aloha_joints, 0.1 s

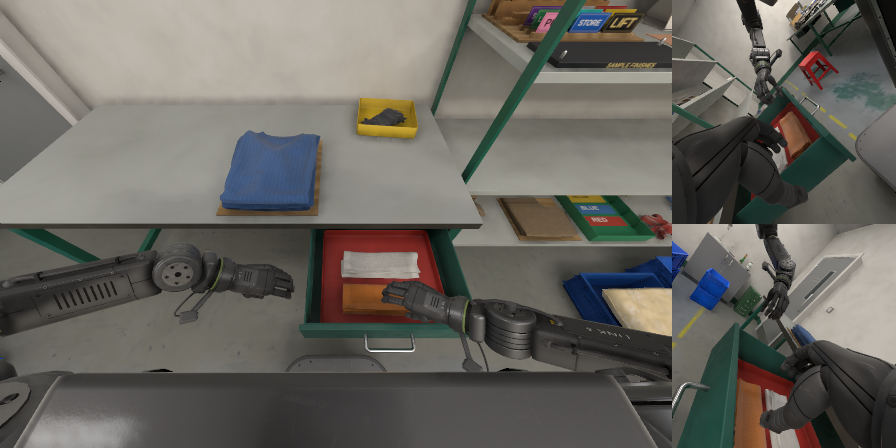R joints -6 84 -51 142 -15 -7 54, 266 -140 162, 21 35 -91, 42 81 41, 55, tips 12 5 104, 17 73 105, 3 73 105, -10 73 102, -23 73 92. L joints 50 78 -85 137 92 -32 -50, 289 141 174, 7 -19 -98, 1 98 -19, 55, tips 12 -6 105, 17 -73 105, 3 -74 105, -11 -73 102, -23 -75 92. Torso joints 663. Base. Head 0 54. Camera 124 0 685, 58 0 -81, 0 -100 0
[0.864, 1.359, -1.476, 2.387, 1.600, -0.558, -0.878, 0.68, 0.012, -0.006, 0.105, 0.017, -0.073, 0.105, 0.003, -0.074, 0.105, -0.011, -0.073, 0.102, -0.023, -0.075, 0.092, -0.098, 1.462, -0.882, 2.480, -0.262, -0.120, 0.938, 0.69, 0.012, 0.005, 0.104, 0.017, 0.073, 0.105, 0.003, 0.073, 0.105, -0.010, 0.073, 0.102, -0.023, 0.073, 0.092, 0.663, 0.000, 0.000, 0.000, -0.002, 0.951]

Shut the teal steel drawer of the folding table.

[0.864, 1.358, -1.476, 2.386, 1.599, -0.558, -0.878, 0.68, 0.012, -0.005, 0.105, 0.017, -0.073, 0.105, 0.003, -0.074, 0.105, -0.010, -0.074, 0.102, -0.023, -0.075, 0.092, -0.593, 1.399, -0.491, 2.492, -0.930, -0.177, 1.515, 0.69, 0.013, 0.005, 0.105, 0.017, 0.073, 0.105, 0.003, 0.073, 0.105, -0.011, 0.073, 0.102, -0.024, 0.075, 0.092, 0.663, 0.000, 0.000, 0.000, -0.001, 0.951]
